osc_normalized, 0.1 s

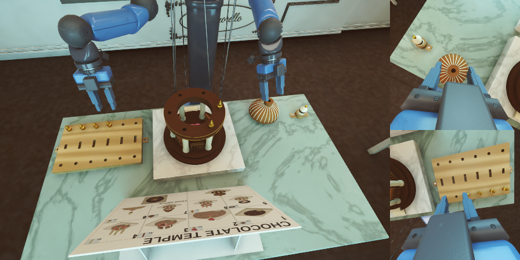R 457 -316 150, 30 6 -95, 17 -99 -1, 36. L 334 277 101, 46 26 -85, 49 -87 0, 63. Base. Camera 846 -6 635, -53 -2 -85, -4 100 1

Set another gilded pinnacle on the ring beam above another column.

[-0.022, -0.080, -0.124, 0.000, 0.000, 0.000, 0.23, 0.000, 0.000, 0.000, 0.000, 0.000, 0.000, -0.34, 0.000, 0.000, 0.000]
